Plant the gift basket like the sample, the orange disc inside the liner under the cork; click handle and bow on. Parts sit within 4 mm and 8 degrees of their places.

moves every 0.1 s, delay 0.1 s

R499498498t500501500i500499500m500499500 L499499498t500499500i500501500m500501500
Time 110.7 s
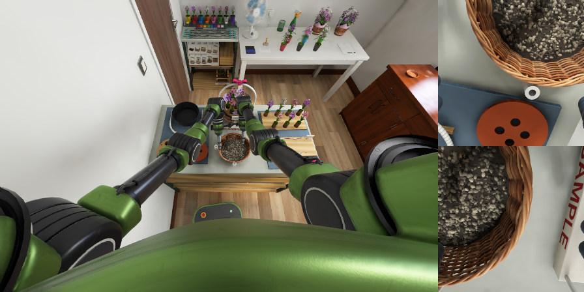C564 R543718381500600500486500599126t500425646i512574647m488574647e552631318 L505707366500600500514500401126t500575645i512426647m488426647e476624305

Rt500509500i500491500m500491500 L495497502500498500500t500495500i500505500m500505500
Rt500512500i500488500m500488500 L490494509501494501500
Rt500511500i500489500m500489500 L480489518502488503500t500495500i500505500m500505500
Rt500510499i500490499m500490499 L471485526503483505500t500495501i500504501m500504501
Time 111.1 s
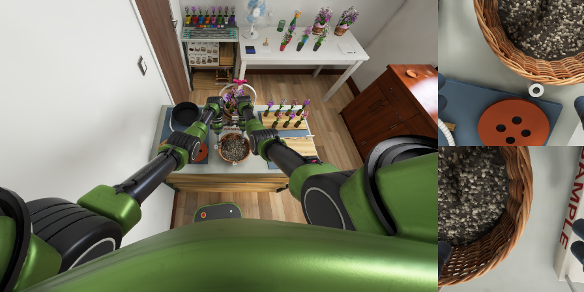C564 R543718381500600500486500599109t500436646i512562647m488562647e552631318 L503706369499600500520501402122t500570646i512431647m488431647e475622308

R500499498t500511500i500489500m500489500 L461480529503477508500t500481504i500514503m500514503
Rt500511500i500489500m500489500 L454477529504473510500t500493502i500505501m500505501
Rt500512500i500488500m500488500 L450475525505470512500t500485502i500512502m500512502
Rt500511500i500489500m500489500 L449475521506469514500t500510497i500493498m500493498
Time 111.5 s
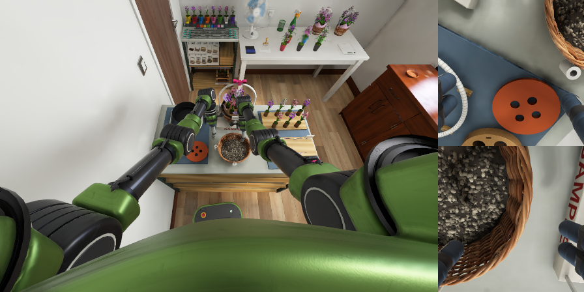C564 R544718381500600500486500599085t500448646i512550647m488550647e552632317 L488699380487599502547508412101t500558648i512440649m488440649e469619311

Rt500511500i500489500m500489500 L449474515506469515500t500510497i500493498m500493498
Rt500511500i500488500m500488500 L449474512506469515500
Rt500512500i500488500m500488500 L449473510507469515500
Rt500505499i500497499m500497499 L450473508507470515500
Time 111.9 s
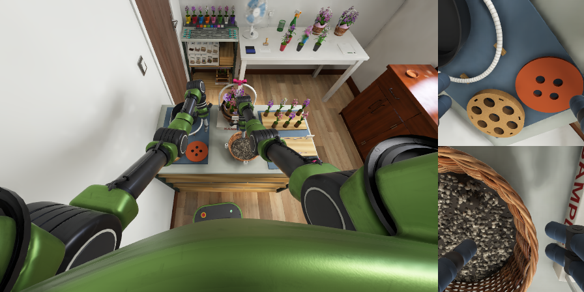C564 R544718381500600500486500599058t500462646i512537647m488537647e553632318 L470690385469595501573524436117t500567646i512434647m488434647e463623310

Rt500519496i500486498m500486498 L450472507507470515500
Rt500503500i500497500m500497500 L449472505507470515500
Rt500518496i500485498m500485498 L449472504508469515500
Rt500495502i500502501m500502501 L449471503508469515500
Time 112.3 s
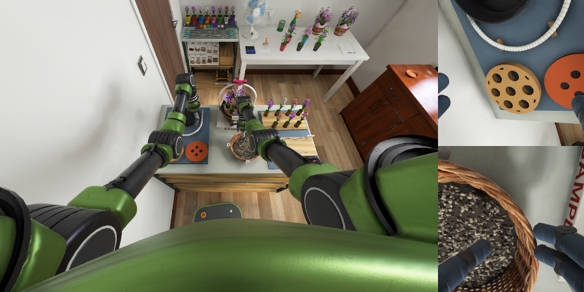C564 R544718381500600500486500599039t500473644i512529646m488529646e553632317 L453681387454588494585542468118t500568646i512433647m488433647e458624309

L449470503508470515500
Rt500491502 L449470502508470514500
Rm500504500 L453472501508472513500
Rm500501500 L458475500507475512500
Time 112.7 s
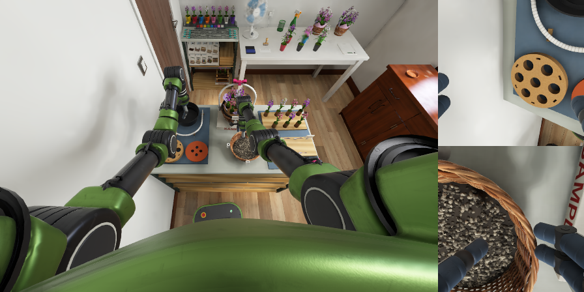C564 R544718381500600500486500599045t500468645i512531647m488531647e553632317 L435671388443581483582558503118t500568646i512433647m488433647e452623310

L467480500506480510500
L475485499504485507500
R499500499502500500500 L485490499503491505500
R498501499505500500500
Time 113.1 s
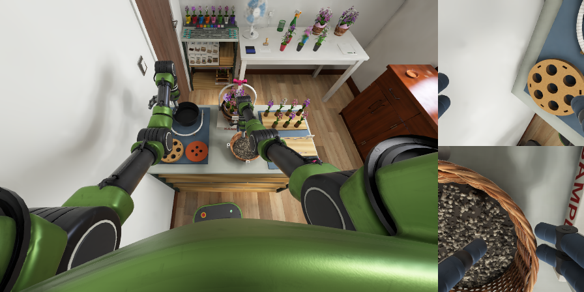C564 R544718381500600501486499599046t500468645i512531647m488531647e553632317 L425665388440576475573565523118t500568646i512433647m488433647e450622311

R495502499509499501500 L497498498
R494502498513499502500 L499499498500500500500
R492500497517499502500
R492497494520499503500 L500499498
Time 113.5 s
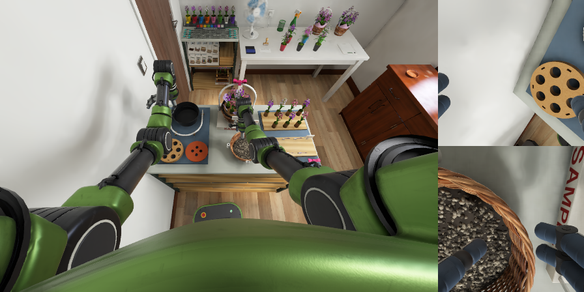C564 R542719381498599513485487598046t500468645i512531647m488531647e553640307 L425665388440576475572565523118t500568646i512433647m488433647e449622311

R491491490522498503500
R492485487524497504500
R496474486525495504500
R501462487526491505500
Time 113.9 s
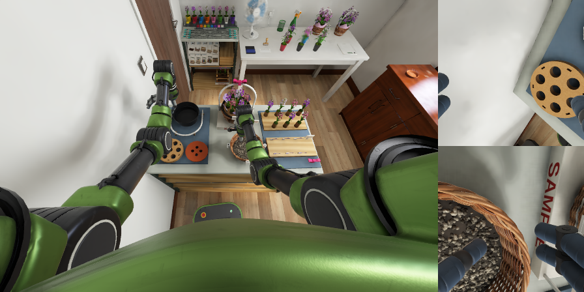C564 R539714379493592539483460590046t500468645i512531647m488531647e556652287 L425665388440576475572565523118t500568646i512433647m488433647e449622311

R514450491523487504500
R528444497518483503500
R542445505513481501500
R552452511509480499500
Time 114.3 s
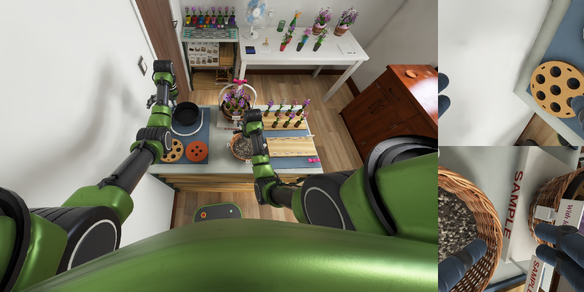C564 R546697378480580557471440574046t500468645i512531647m488531647e560656275 L425665388440576475572565523118t500568646i512433647m488433647e449621312

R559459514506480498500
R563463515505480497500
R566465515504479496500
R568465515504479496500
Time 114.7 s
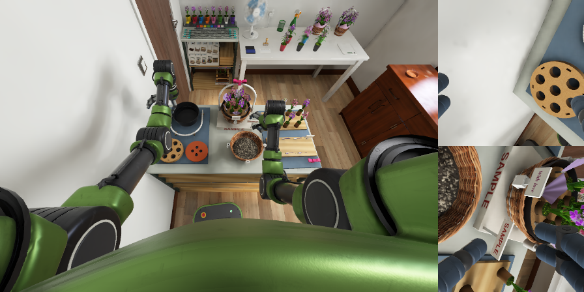C564 R566683384468577556453436561046t500468645i512531647m488531647e566654281 L425665388440576475572565523118t500568646i512433647m488433647e449621311

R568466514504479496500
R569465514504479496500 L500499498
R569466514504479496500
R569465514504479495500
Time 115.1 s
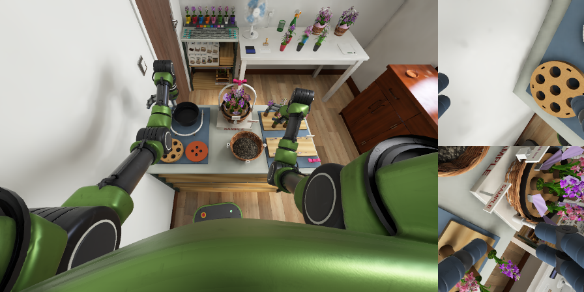C564 R590672389458576550437436544046t500468645i512531647m488531647e576649292 L425665388440576475572565523118t500568646i512433647m488433647e449622312

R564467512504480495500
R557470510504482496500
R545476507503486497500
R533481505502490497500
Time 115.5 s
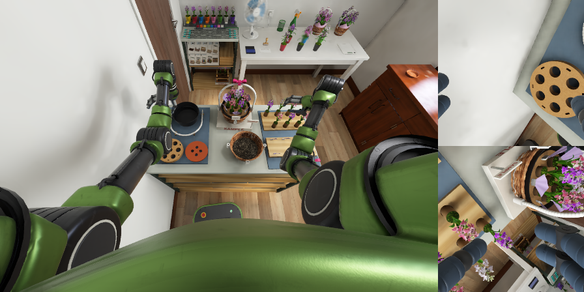C564 R610662394450576543427437526046t500468645i512531647m488531647e587640302 L425665388440576475572565523118t500568646i512433647m488433647e449622311

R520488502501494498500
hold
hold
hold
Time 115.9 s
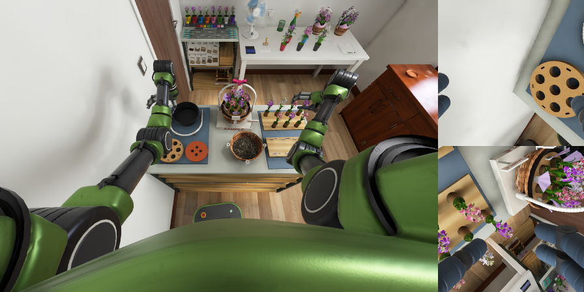C564 R615659395449576541424438521046t500468645i512531647m488531647e591637305 L425665388440576475572565523118t500568646i512433647m488433647e449622311

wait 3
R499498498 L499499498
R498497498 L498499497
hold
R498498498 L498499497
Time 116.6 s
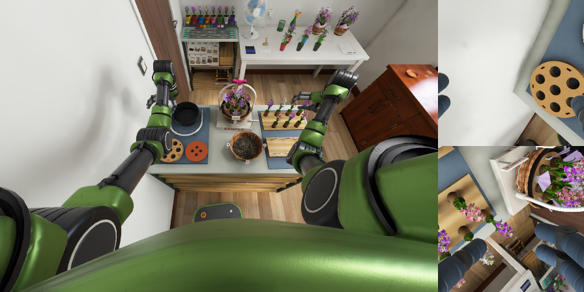C564 R615659394449576541424438521046t500468645i512531647m488531647e591637305 L424665388440576475572565523118t500568646i512433647m488433647e449622311

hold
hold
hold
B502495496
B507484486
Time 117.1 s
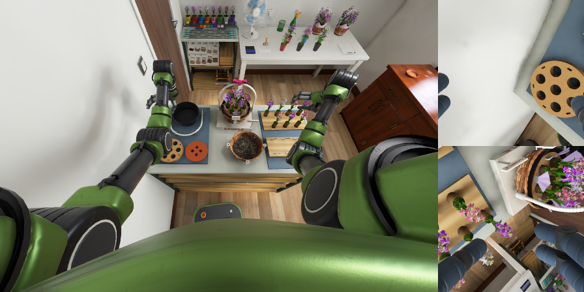C564 R615658395450576541424438521046t500468645i512531647m488531647e591637305 L425665388440576475573565523118t500568646i512433647m488433647e449622311

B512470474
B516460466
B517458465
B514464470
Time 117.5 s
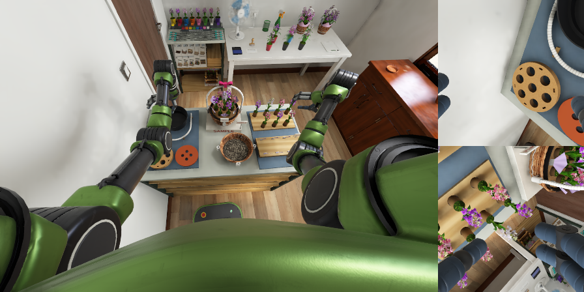C564 R616659395450576541424438521046t500468645i512531647m488531647e592637305 L425665388440576475572565523118t500568646i512433647m488433647e450622312

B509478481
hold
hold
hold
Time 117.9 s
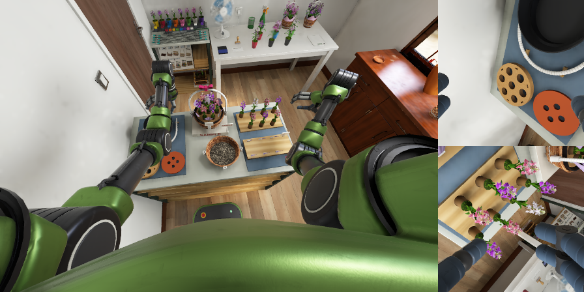C564 R612659393449576541425438521046t500468645i512531647m488531647e586638302 L421664386439575475572566523118t500568645i512433647m488433647e444623308

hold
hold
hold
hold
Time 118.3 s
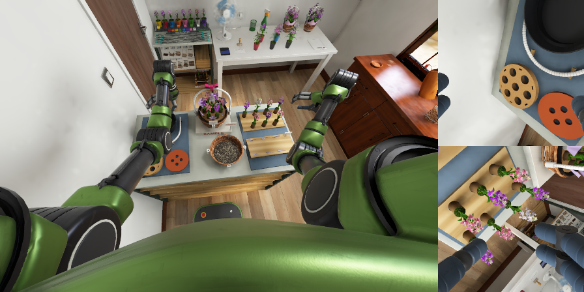C564 R616659395450576541424438521046t500468645i512531647m488531647e592637305 L425665388440576475573565523118t500568645i512433647m488433647e450622312

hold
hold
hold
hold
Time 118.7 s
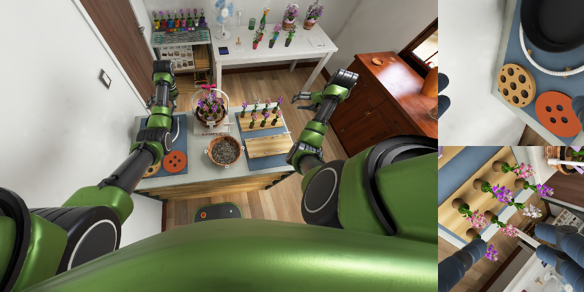C564 R614659394449576541424438521046t500468645i512531647m488531647e590637304 L424664387440576475572565523118t500568645i512433647m488433647e448622311

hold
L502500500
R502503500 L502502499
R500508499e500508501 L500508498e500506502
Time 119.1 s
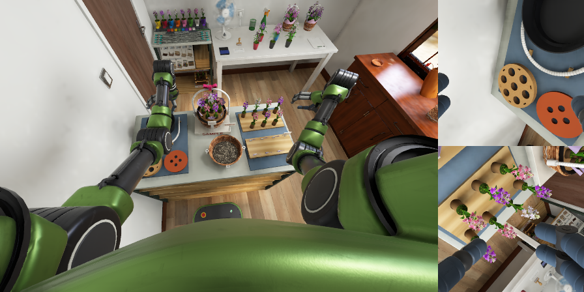C564 R615659394449576541424438521046t500468645i512531647m488531647e591637304 L424665387440576475572565523118t500568645i512433647m488433647e449622311

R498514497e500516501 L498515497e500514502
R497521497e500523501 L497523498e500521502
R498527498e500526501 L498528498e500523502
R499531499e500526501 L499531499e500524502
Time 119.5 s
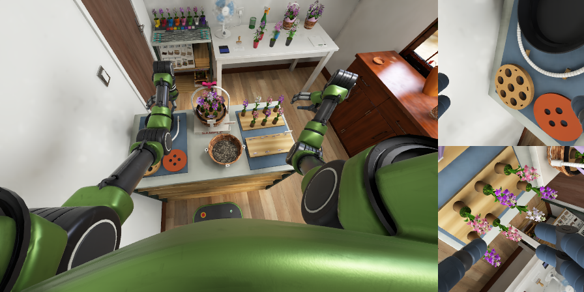C564 R615659394450576541424438521046t500468645i512531647m488531647e591637304 L424665387440576475572565523118t500568645i512433647m488433647e449622311

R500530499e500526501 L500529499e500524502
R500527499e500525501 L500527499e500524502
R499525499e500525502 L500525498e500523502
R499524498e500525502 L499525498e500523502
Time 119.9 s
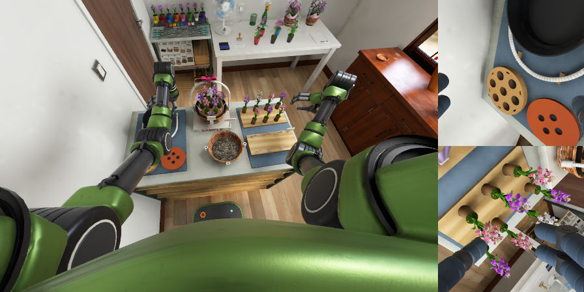C564 R615661394449576541424438521046t500468645i512531647m488531647e590638304 L424666387440576475572565523118t500568645i512433647m488433647e449622311

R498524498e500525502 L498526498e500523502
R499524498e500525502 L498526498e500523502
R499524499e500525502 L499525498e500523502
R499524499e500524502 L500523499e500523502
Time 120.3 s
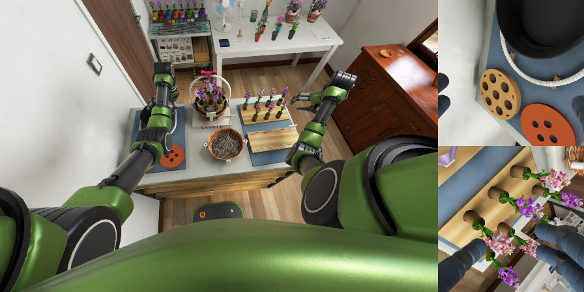C564 R615661394449576541424438521046t500468645i512531647m488531647e591638304 L424667387440576475572565523118t500568645i512433647m488433647e449622311

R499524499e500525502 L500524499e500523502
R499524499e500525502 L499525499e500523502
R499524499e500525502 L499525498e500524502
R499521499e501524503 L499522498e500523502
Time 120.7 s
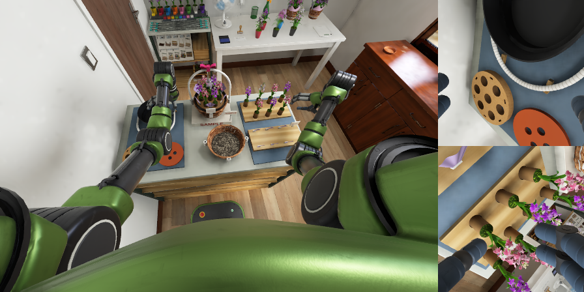C564 R615660394449576541424438521046t500468645i512531647m488531647e590638304 L424666388440576475572565523118t500568645i512433647m488433647e449622311

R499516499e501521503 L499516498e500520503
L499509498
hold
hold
